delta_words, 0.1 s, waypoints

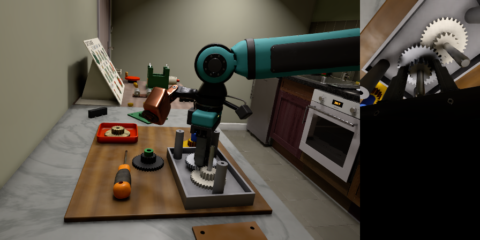R 81 276 562, 0 100 0, -33 0 -94, 47. Camera 334, 3 32 95, 100 -9 0

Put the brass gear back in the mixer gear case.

R up 60 away 10 tipaway 0
